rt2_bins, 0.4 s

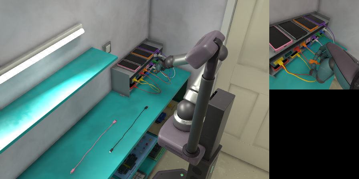R 486 -325 1017, 40 21 -89, 45 -89 0, 2, tips 17 34 106, 18 57 108, 6 45 62, -10 42 56, -22 42 51. Base. Camera -342 1022 2165, 46 -61 -64, -79 -61 1

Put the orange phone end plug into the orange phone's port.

0 155 66 129 129 128 89 255 129 128 128 129 127 128 128 128 128 128 128 128 128 128 128 128 128 128
